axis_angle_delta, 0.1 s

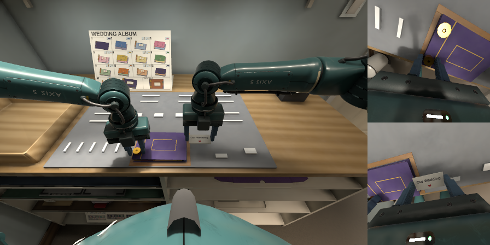R 420 -53 71, 0 0 -100, 0 -100 0, 72. L 384 153 46, 0 0 -100, 18 -98 0, 30. Base. Head 0 44. Camera 111 0 434, 72 0 -69, 0 -100 0

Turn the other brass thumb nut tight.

right position: 0.0 0.0 0.0; gripper: 7.1
left position: 0.0 0.0 0.0; rotation: 0.02 0.00 1.00 29.0
base: 0.0 0.0 0.0
head: -0.2 0.0
